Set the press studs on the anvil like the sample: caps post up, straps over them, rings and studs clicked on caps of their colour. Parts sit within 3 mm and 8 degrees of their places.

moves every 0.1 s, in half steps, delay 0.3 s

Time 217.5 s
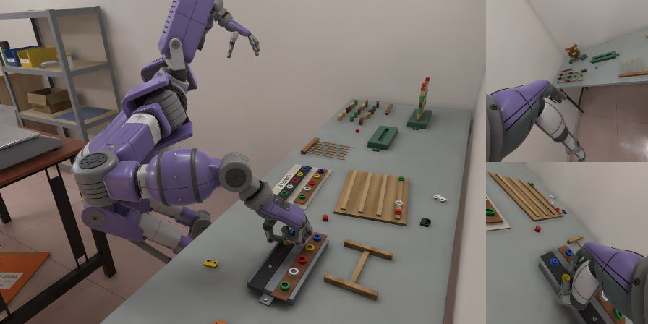C525 R512630416500600500599500488010t518529607i518565608m506544570r490541563e414584421 L492558639500600500401500487096t515512623i521394624m504394625r487393622e415553667

R500484500m500500501
R510474503t500498500i499501500e511500496
R529464509e530500492
R556468518t500499500
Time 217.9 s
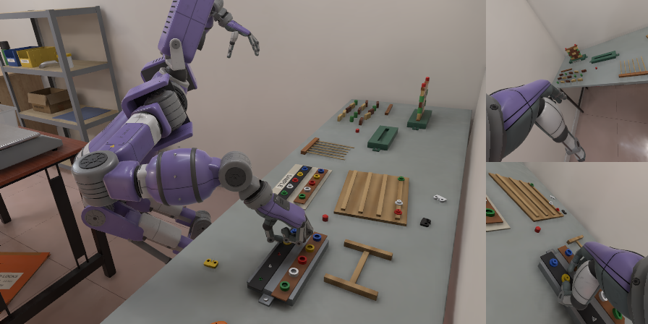C525 R512629416500600500599500488010t517529607i518565608m506543574r490541566e414584421 L492558639500600500401500487096t515512623i521394624m504394625r487393622e415553667

R582478527
R598492535
R607496537
R609500539
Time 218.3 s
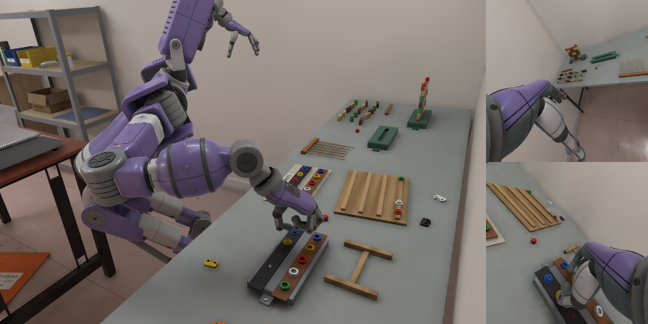C525 R523623419500600500599500488012t517528607i517566608m506543574r490541566e425581418 L492558639500600500401500487096t515512623i521394624m504394625r487393622e415553666

R609502539
R607500537
R610500537
R610500537e608472533
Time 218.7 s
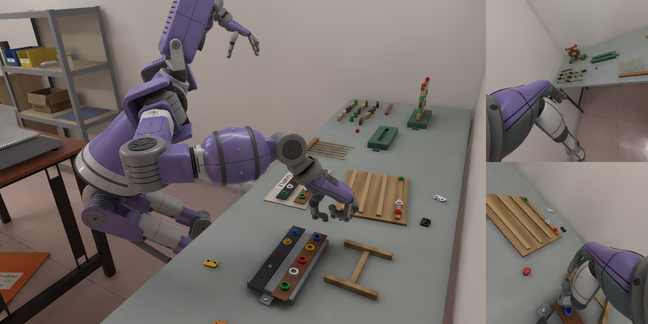C525 R545623427499600500599501488012t517528607i517566608m506543574r490541566e447574418 L492558639500600500401500487096t515512623i521394624m504394625r487393622e415553666

R605500536e602476541
R594502531e591480544
R582506527e579490545
R570508522e568492544
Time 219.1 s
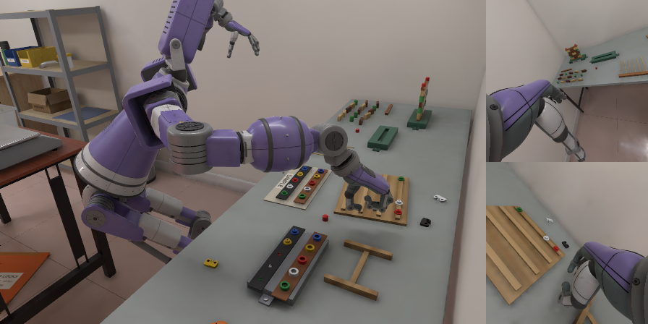C525 R564623434499600500599501488012t517528607i517566608m506543574r490541566e464570422 L492558639500600500401500487096t515512623i521394624m504394625r487393622e415553666

R553512518
R538510514
R526508509
R516504503
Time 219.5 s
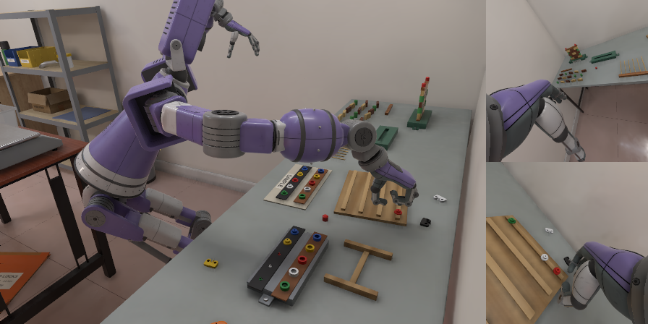C525 R581624440499600500599501488012t517528607i517566608m506543574r490541566e484567434 L492558639500600500401500487096t515512623i521394624m504394625r487393622e415553666

R507502501
hold
hold
hold
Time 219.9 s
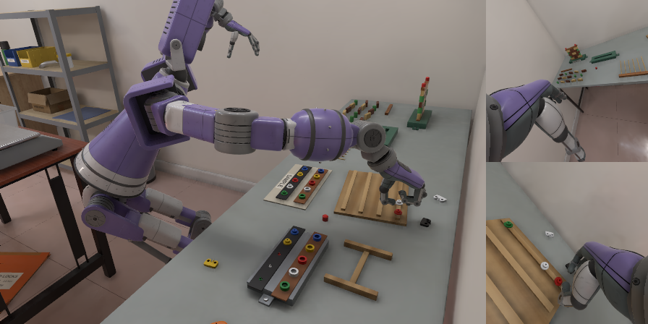C525 R585626441500600500599500488012t517528607i517566608m506543574r490541566e487567436 L492558639500600500401500487096t515512623i521394624m504394625r487393622e415553666

hold
R499508504
R499516507
R501524508
R502526507
R500522503
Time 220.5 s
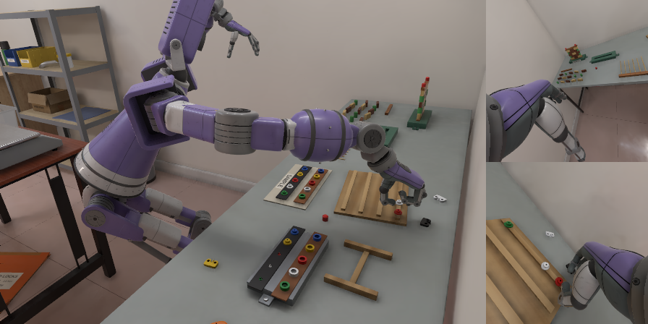C525 R585627442500600500599500488012t517528607i517566608m506543574r490541566e487568436 L492558639500600500401500487096t515512623i521394624m504394625r487393622e415553666

R499518502
R500510500
R500506500
hold
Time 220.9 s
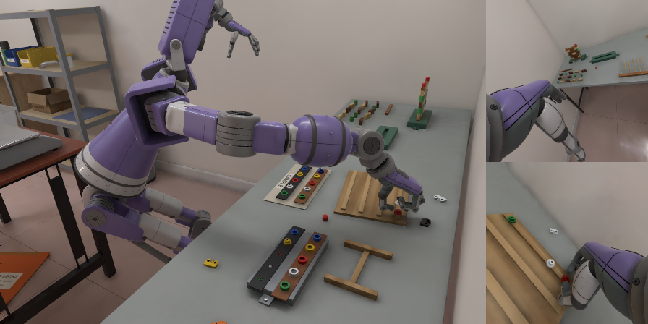C525 R585632443500600500599500488012t517528607i517566608m506543574r490541566e488570437 L492558639500600500401500487096t515512623i521394624m504394625r487393622e415553666

hold
hold
Rt500505500i500495500
hold
Ri500495500
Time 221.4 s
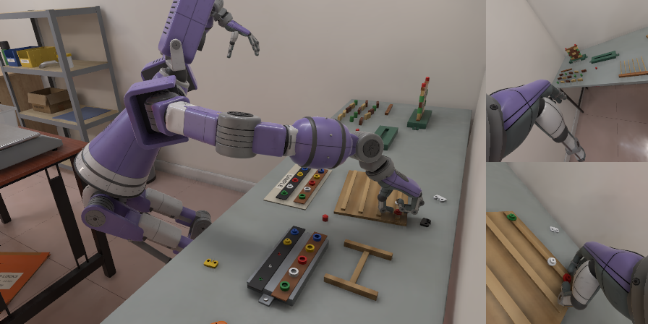C525 R585632443500600500599500488012t517528607i517566608m506543574r490541566e488570437 L492558639500600500401500487096t515512623i521394624m504394625r487393622e415553666

Rt500502500i500495500
Ri501495500
Rt500498499i500498499
Rt501501498i501497498m500500497r500500498
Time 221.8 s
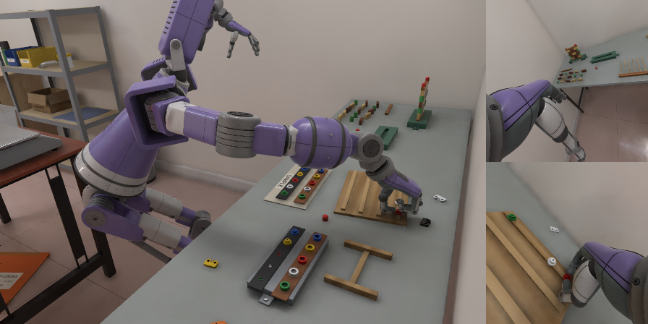C525 R585632443500600500599500488005t517532607i518561608m506543574r490541566e488570437 L492558639500600500401500487096t515512623i521394624m504394625r487393622e415553666

Rr500500497
Rt501505498i501496498m500500497
Rt500504498m500500497r500500497
Rm500500497r500500497
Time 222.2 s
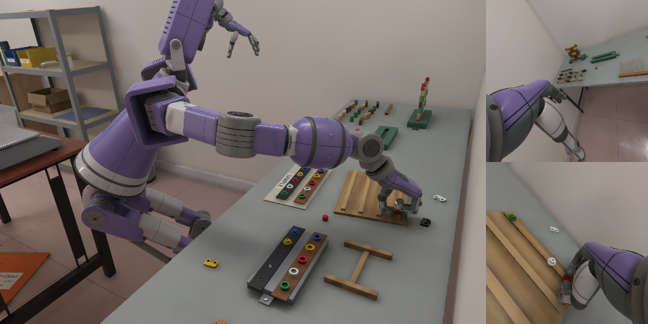C525 R585632443500600500599500488006t518531606i518560608m506543573r490541565e488570437 L492558639500600500401500487096t515512623i521394624m504394625r487393622e415553666

Rm500500497
Rm500500497r500500497
R500494500
R500486500
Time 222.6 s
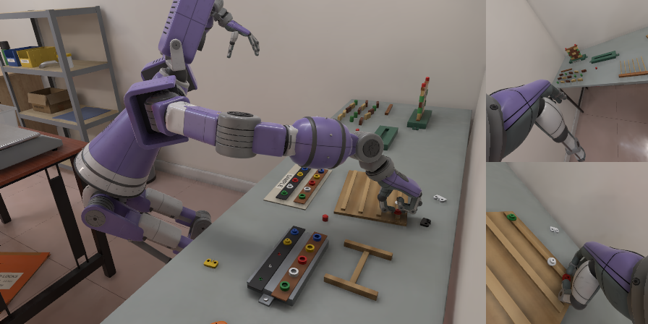C525 R585632443500600500599500488005t518532607i518560608m506544568r490541561e488570437 L492558639500600500401500487096t515512623i521394624m504394625r487393622e415553666

R494470498m500501499r500501499
R481458492
R457458480
R429468467
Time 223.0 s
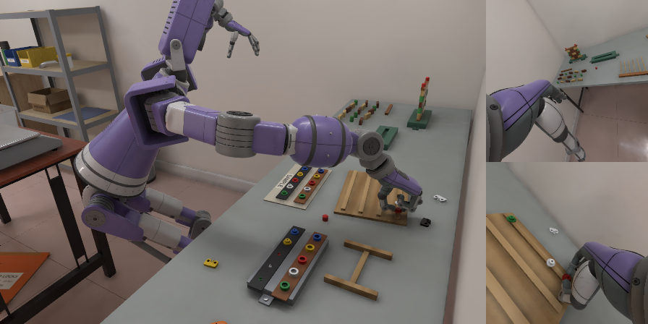C525 R585629443500600500599500488005t518532607i518560608m506544566r490541559e487569436 L492558639500600500401500487096t515512623i521394624m504394625r487393622e415553666

R408482457
R399494455
R396500452
R394502453
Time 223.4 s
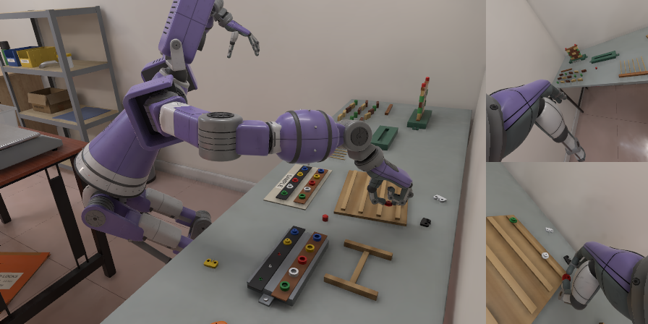C525 R574623438500600500599500488005t518532607i518560608m506544566r490542558e479568430 L492558639500600500401500487096t515512623i521394624m504394625r487393622e415553666

R395502451
R394502453e390530481
R396504452e398536491
R396504452
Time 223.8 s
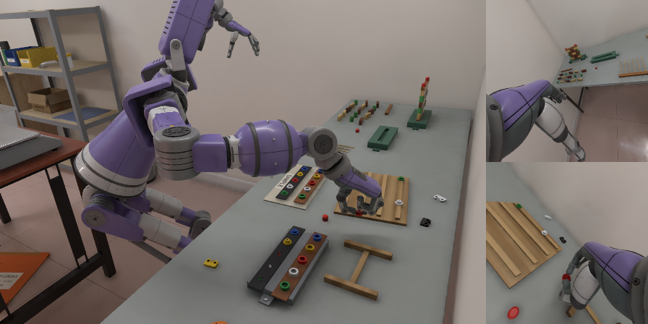C525 R550623427501600500599499488005t518532607i518560608m506544566r490542558e452573419 L492558639500600500401500487096t515512623i521394624m504394625r487393622e415553666

R399502455
R401504456
R411504460e420526514
R421508463t499503499e432524516
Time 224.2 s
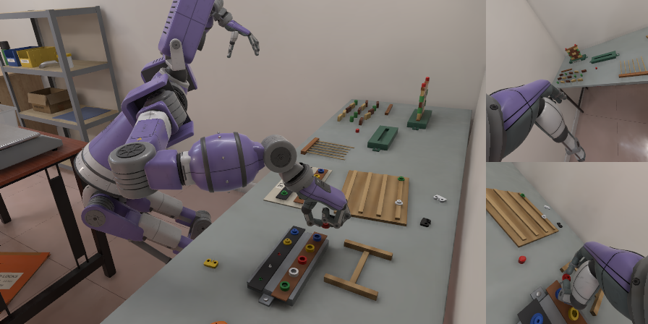C525 R532623418501600500599499488005t518532607i518560608m506544566r490542558e436578417 L492558639500600500401500487096t515512623i521394624m504394625r487393622e415553666

R436510470e445520516
R450512476e457514514
R464510483
R476510488
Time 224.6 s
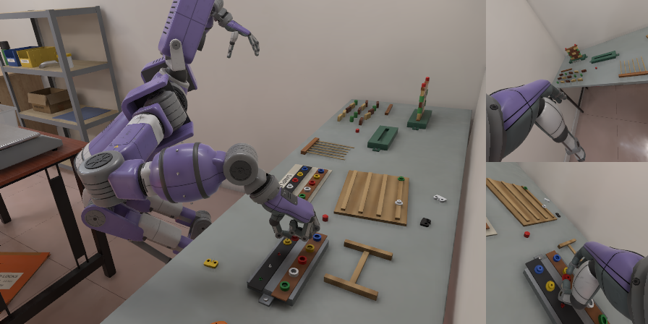C525 R513625410500600500599500488005t518532607i518560608m506544566r490542558e415585421 L492558639500600500401500487096t515512623i521394624m504394625r487393622e415553666

R487506494
R494502498
hold
hold
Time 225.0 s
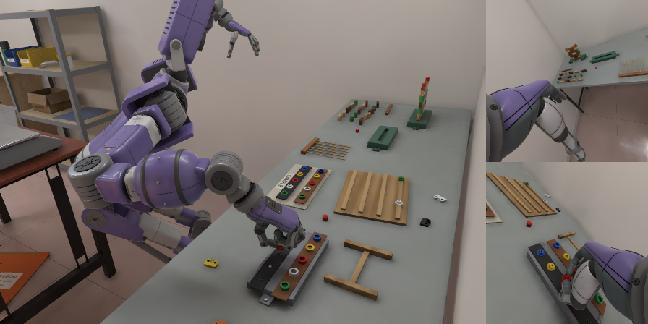C525 R507626407500600500599500488005t518532607i518560608m506544566r490542558e411586422 L492558639500600500401500487096t515512623i521394624m504394625r487393622e415553666

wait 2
R500506500
R500510500
R500514500
R500516500
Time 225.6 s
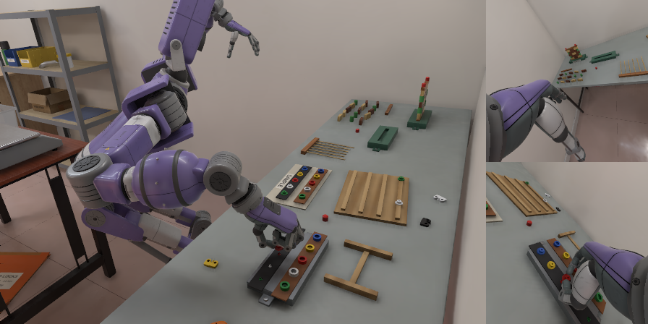C525 R507627407500600500599500488005t518532607i518560608m506544566r490542558e410586423 L492558639500600500401500487096t515512623i521394624m504394625r487393622e415553666

R500514500
R500510500
hold
hold
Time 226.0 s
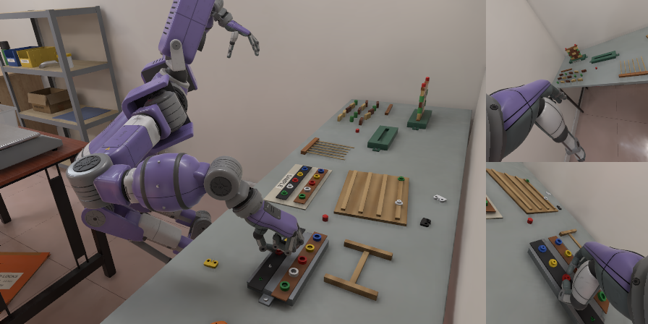C525 R507630407500600500599500488005t518532607i518560608m506544566r490542558e410586423 L492558639500600500401500487096t515512623i521394624m504394625r487393622e415553666

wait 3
Rt500502499i500498499
Rt499500500i500499500
Rt500499500i500501500
Rt500498500i500502500
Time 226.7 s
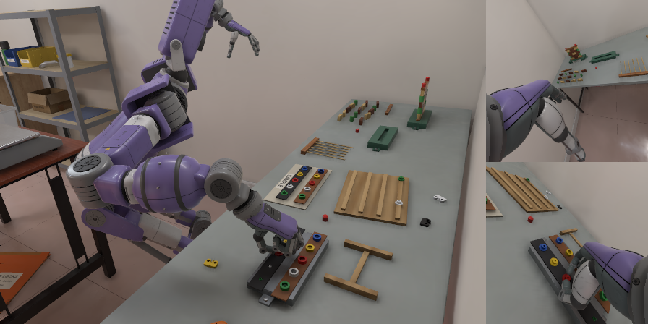C525 R507630407500600500599500488005t518532607i518560608m506544566r490542558e410586423 L492558639500600500401500487096t515512623i521394624m504394625r487393622e415553666

Rt500497500i500503500
Ri499504500m500499504r500499503
Rt500499500m500499505r500499505
Rt500500499m500500506r500499506
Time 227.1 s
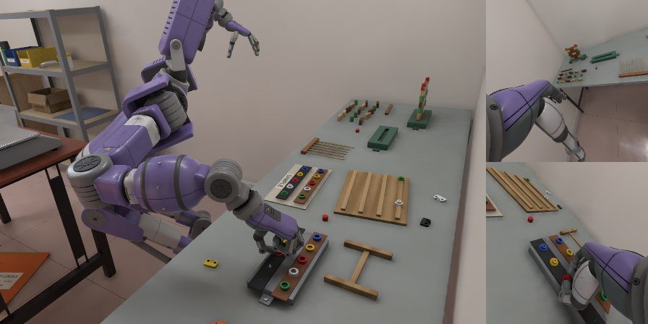C525 R507630407500600500599500488008t518530607i518562608m506544566r490542558e410586423 L492558639500600500401500487096t515512623i521394624m504394625r487393622e415553666

Rm500500505r500499505
Rm500500502r500500503
R500494500m500500502
R502486501
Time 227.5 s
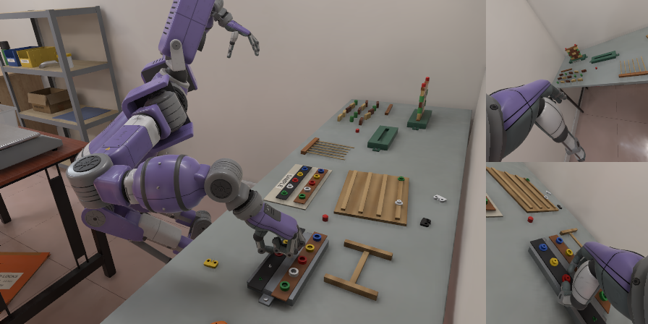C525 R507630407500600500599500488010t518529607i517565608m506544571r490540563e410586423 L492558639500600500401500487096t515512623i521394624m504394625r487393622e415553666

R509476505t500499500i500501499
R524466512m500500501e522498492
R545468524
R570476538
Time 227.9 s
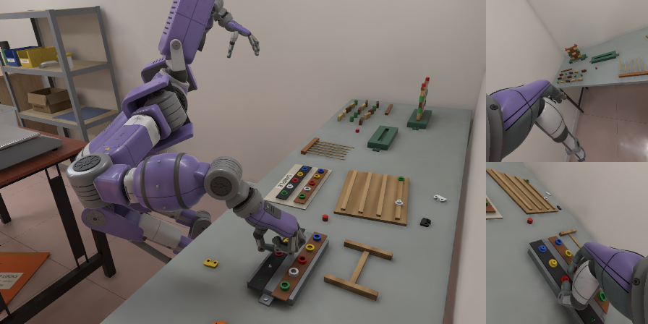C525 R508627408500600500599500488010t518529606i517565608m506544574r490540566e411585422 L492558639500600500401500487096t515512623i521394624m504394625r487393622e415553666

R586490546
R594496550
R595500551e593476489
R597502552e593476495
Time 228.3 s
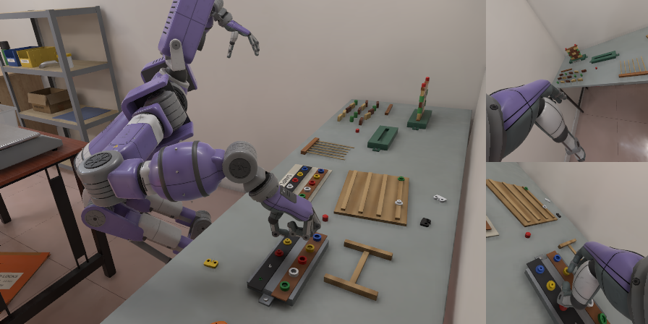C525 R520623414500600500599500488012t518528606i517566607m506543574r490540566e422582419 L492558639500600500401500487096t515512623i521394624m504394625r487393622e415553666

R598500551e597472500
R595500551
R599500554
R597498552
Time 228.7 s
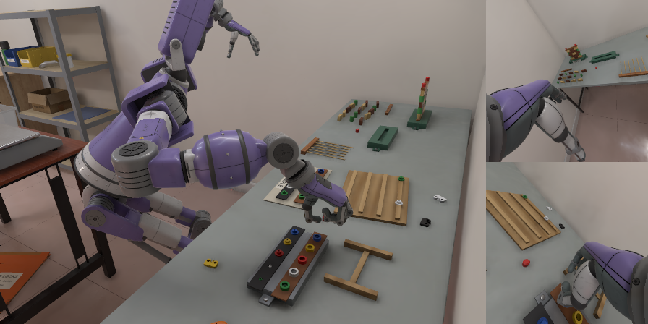C525 R540623425499600500599501488012t518528606i517566607m506543574r490540566e442576417 L492558639500600500401500487096t515512623i521394624m504394625r487393622e415553666

R599500554
R597500552e600472537
R595500551e596474547
R589500546e588480550
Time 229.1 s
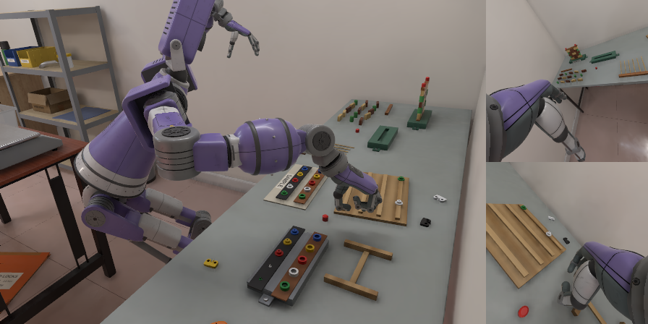C525 R560623436499600500599501488012t518528606i517566607m506543574r490540566e463570422 L492558639500600500401500487096t515512623i521394624m504394625r487393622e415553666

R579504543
R569506536
R557508529
R546512523
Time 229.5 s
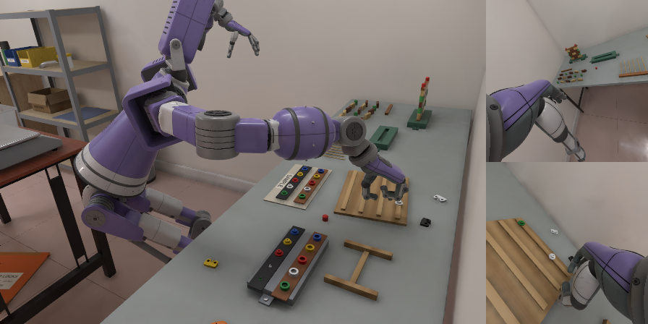C525 R578623446499600500599501488012t518528606i517566607m506543574r490540566e482566432 L492558639500600500401500487096t515512623i521394624m504394625r487393622e415553666

R533510517
R524508512
R513504506
R506502502
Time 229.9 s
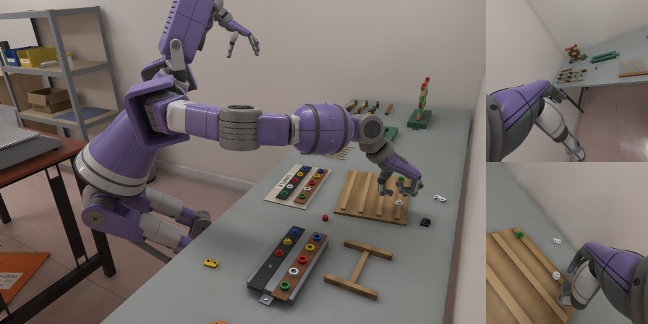C525 R588625451499600500599501488012t518528606i517566607m506543574r490540566e491567440 L492558639500600500401500487096t515512623i521394624m504394625r487393622e415553666

hold
hold
hold
hold
R499508504
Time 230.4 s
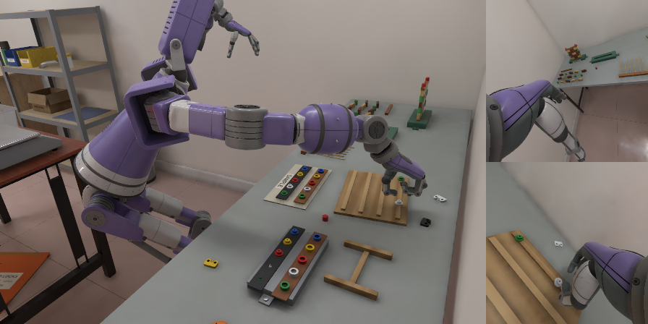C525 R590626452500600500599500488012t518528606i517566607m506543574r490540566e493568442 L492558639500600500401500487096t515512623i521394624m504394625r487393622e415553666

R499516507
R498524509
R499526507
R500524503
R502516501
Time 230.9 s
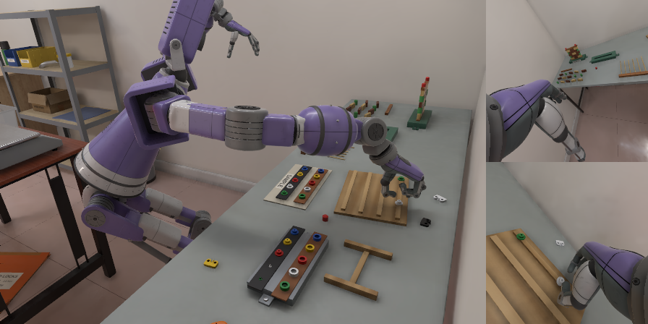C525 R590628453500600500599500488012t518528606i517566607m506543574r490540566e493568442 L492558639500600500401500487096t515512623i521394624m504394625r487393622e415553666

R500510500
R500506500
hold
hold
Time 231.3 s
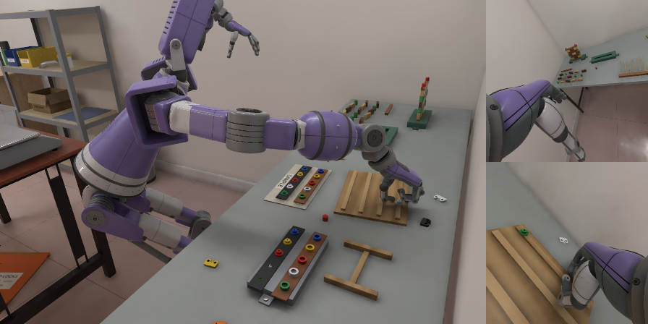C525 R590632453500600500599500488012t518528606i517566607m506543574r490540566e493570442 L492558639500600500401500487096t515512623i521394624m504394625r487393622e415553666

Rt500503500i500498500
Rt500505500i501496500
Ri501496500
Ri501495500
Ri500495500
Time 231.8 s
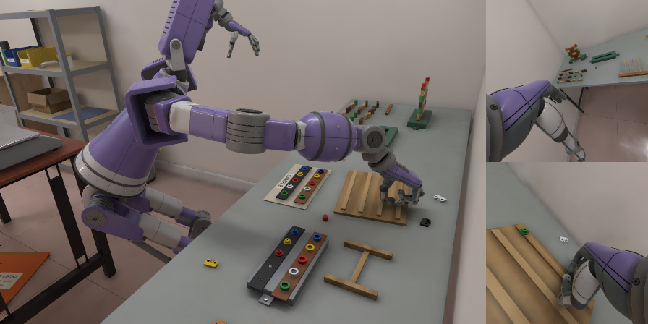C525 R590632453500600500599500488010t518529606i518565607m506543574r490540566e493570442 L492558639500600500401500487096t515512623i521394624m504394625r487393622e415553666

Rt500499500i499500500
Rt500500499i500499499m500500499
Rt500501498i500498498m500500497r500500497
Rt500503499i501496499
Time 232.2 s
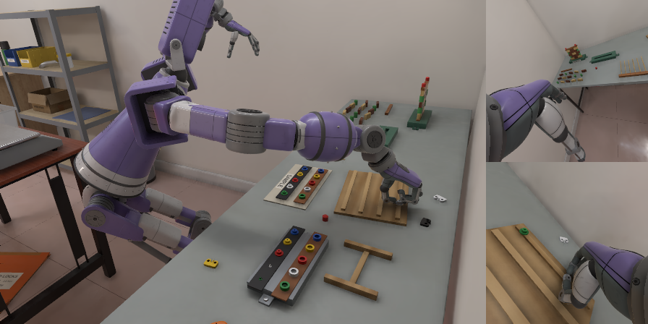C525 R590632453500600500599500488005t518532607i518561608m506543574r490540566e493570442 L492558639500600500401500487096t515512623i521394624m504394625r487393622e415553666

Rm500500497
Rm500500497r500500497
Rm500500497
R500502500m500500497r500500497
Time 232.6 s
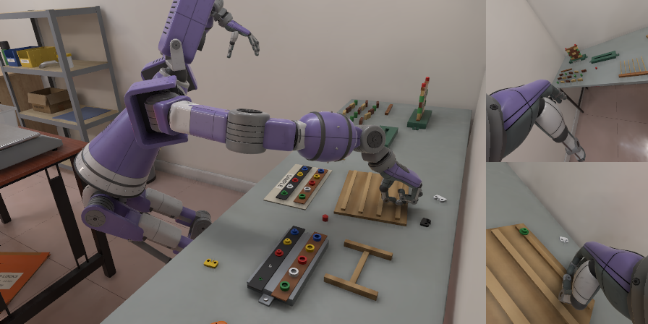C525 R590632453500600500599500488005t518532606i518560608m506544571r490540563e493570442 L492558639500600500401500487096t515512623i521394624m504394625r487393622e415553666

hold
Ri500496498m500500497r500501498
R500496500
R500488500
R494472498e491482492
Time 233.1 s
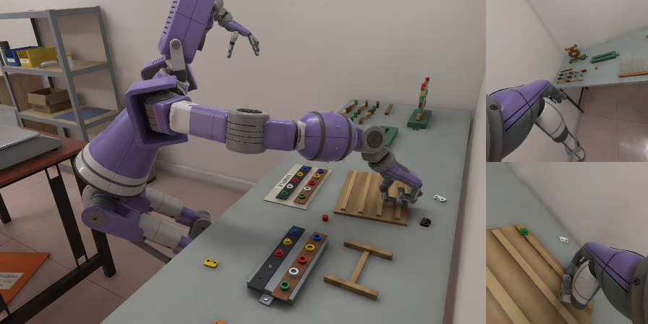C525 R590632453500600500599500488005t518532606i518560608m506544567r490541560e493570442 L492558639500600500401500487096t515512623i521394624m504394625r487393622e415553666

R485458490e480474483
R464454478
R438466461
R420482449
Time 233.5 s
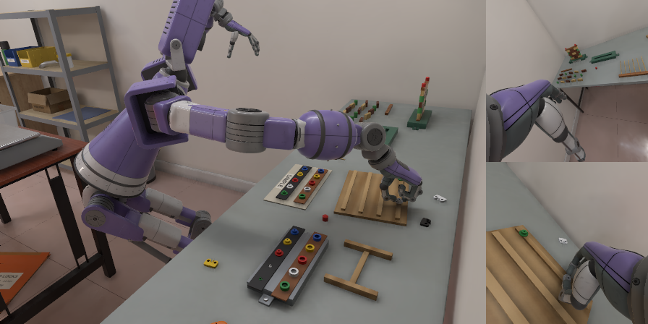C525 R589629453500600500599500488005t518532607i518560608m506544565r490542559e492567441 L492558639500600500401500487096t515512623i521394624m504394625r487393622e415553666

R411492444
R407500443
R405502442
R404502440
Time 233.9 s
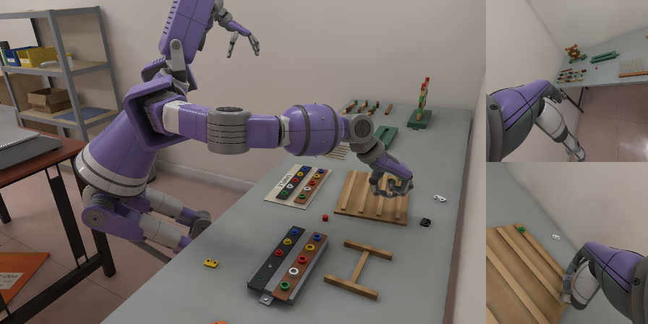C525 R576623445500600500599500488005t518532607i518560608m506544565r490542559e477567429 L492558639500600500401500487096t515512623i521394624m504394625r487393622e415553666

R404500440
R407500440
R407502440
R407502443e406532491
